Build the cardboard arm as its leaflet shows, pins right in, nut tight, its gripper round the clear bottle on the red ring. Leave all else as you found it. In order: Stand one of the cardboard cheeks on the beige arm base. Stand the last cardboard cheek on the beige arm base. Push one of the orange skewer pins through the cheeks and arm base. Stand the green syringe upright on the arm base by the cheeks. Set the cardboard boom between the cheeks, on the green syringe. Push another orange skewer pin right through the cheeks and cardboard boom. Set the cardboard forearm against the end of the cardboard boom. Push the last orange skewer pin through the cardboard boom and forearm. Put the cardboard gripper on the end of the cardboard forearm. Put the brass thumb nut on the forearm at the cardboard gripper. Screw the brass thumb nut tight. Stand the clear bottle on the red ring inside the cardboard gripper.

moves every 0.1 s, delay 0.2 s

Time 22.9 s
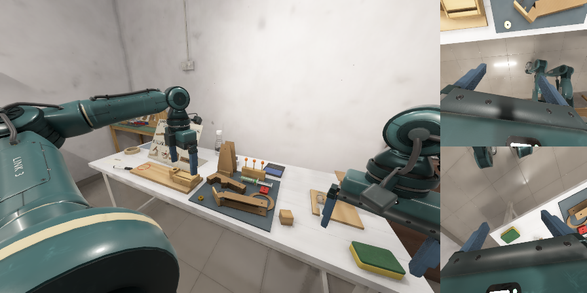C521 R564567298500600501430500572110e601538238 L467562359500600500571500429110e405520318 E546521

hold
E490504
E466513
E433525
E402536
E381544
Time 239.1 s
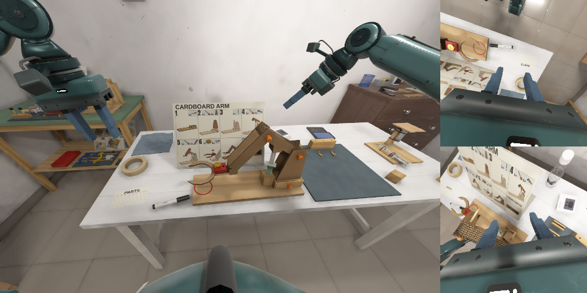C538 R558550376455582536563501578066e607528290 L427551323507600500402507484044e375523271 E500538

hold
hold
hold
L500500500 B503499501
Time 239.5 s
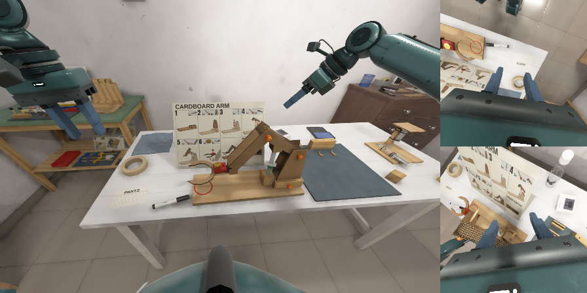C538 R558550376455582536563500578066e607528290 L423548321507600500402507484044e373523269 E500538

B512497502
B525495504
B538492507
B548490509
B555488510
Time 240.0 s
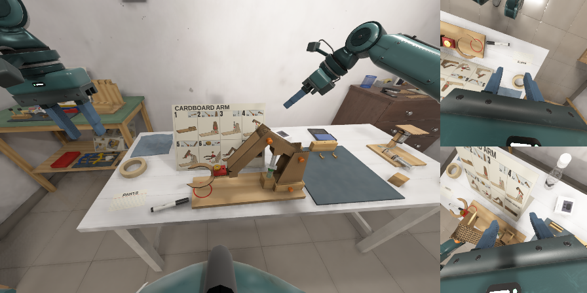C537 R558549376455582536563500578066e607528290 L423548322507600500402507484044e373523269 E500538

B560487511
B560487511
B557488510
B552489509
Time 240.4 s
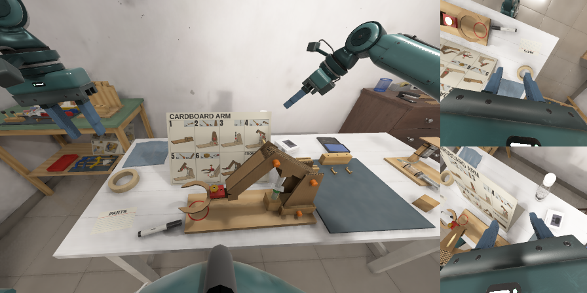C538 R558550376455582536563500578066e607528290 L423548321507600500402507484044e373523269 E500538

B545491508
B534493507
B522495505
B509498502
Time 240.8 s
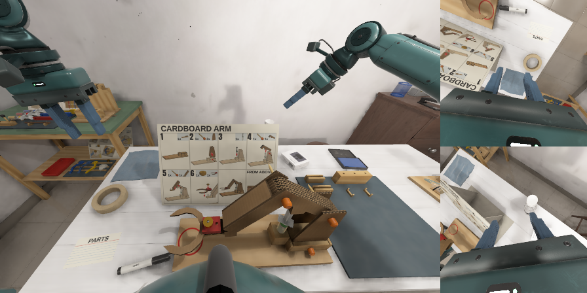C538 R558550376455582535563501578066e607528289 L423549321507600499402507484044e373523268 E500538

hold
hold
hold
hold
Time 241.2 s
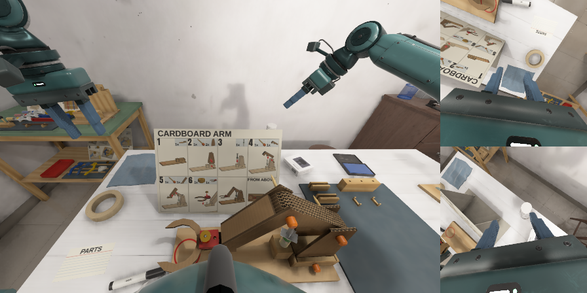C538 R558550376455582536563500578066e607528290 L423548321507600499402507484044e373523269 E500538

hold
hold
R500506503
R501512507
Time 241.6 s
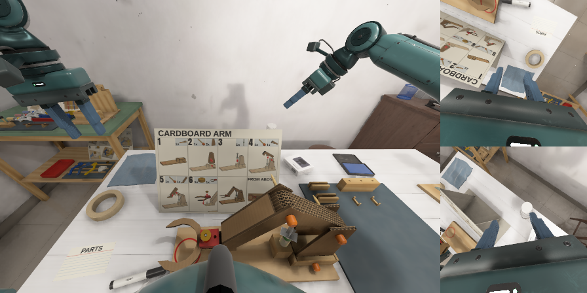C538 R558550376455582536563500578066e607528290 L423548321507600500402507484044e373523269 E500538

R502520512
R502525515
R502531518
R502534520501499500500
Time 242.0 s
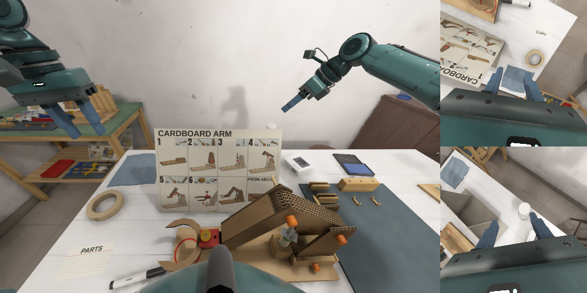C538 R559556380455582536563500578066e606530291 L423548321507600500402507484044e373523269 E500538

R500532518
R497526515
R496518509
R496512505
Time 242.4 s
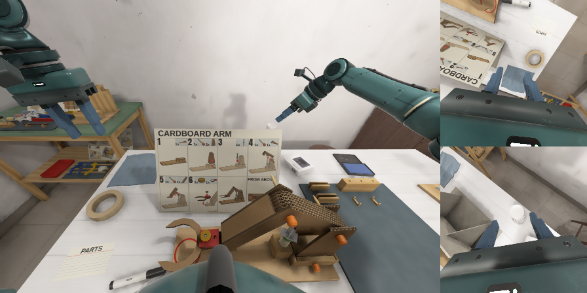C538 R559570388455582535562500579066e602536296 L423548321507600500402507484044e373523269 E500538

R497506502
R499501501
hold
hold
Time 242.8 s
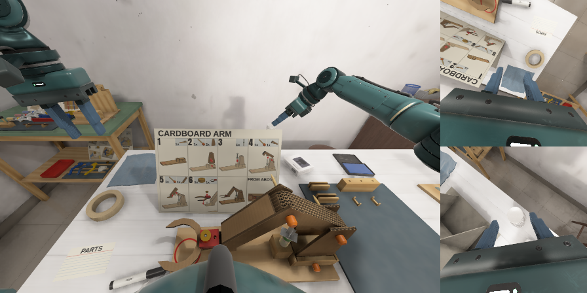C538 R557575390455582536562500579066e599539298 L423548321507600500402507484044e373523269 E500538

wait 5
R499506501
R497513504
R494518506e493504505
R491519507
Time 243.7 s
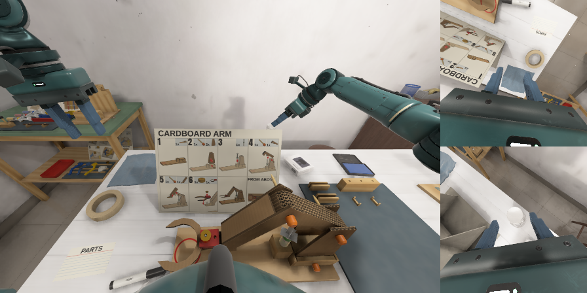C538 R557576391455582536562500579066e599539298 L423548321507600500402507484044e373523269 E500538

R491516507
R494512505
R497506503
R499502501
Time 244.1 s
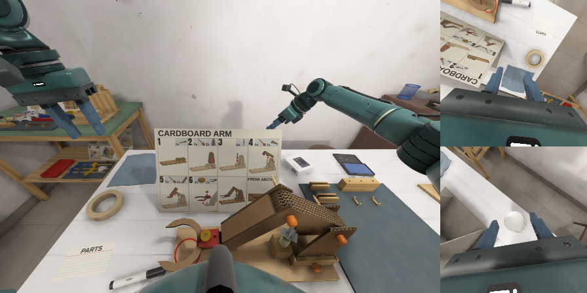C538 R554584393455582535562500579066e595542300 L423548321507600500402507484044e373523269 E500538

hold
R500500499500500500460
R500500500500500500460
R500500500500500500460
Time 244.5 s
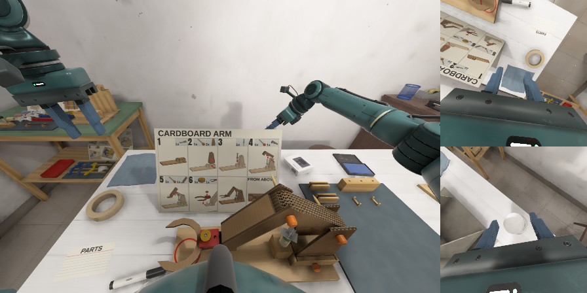C538 R553585394455582536562500579066e594543301 L423548321507600500402507484044e373523269 E500538

R500500500500500500460
R500500500500500500460
R500500500500500500490
R500500500500500500490
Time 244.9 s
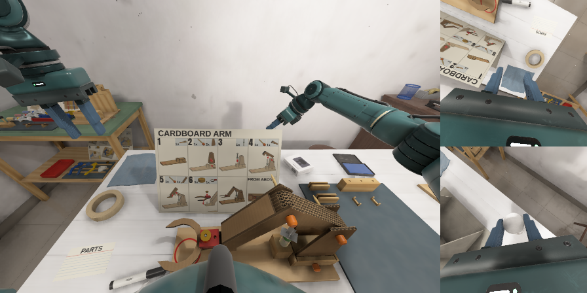C538 R553585394455582536562500579040e594543301 L423548321507600500402507484044e373523269 E500538

R500500500500500500490
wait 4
R500492500
R500483500
R499475499
R497470498500499500500
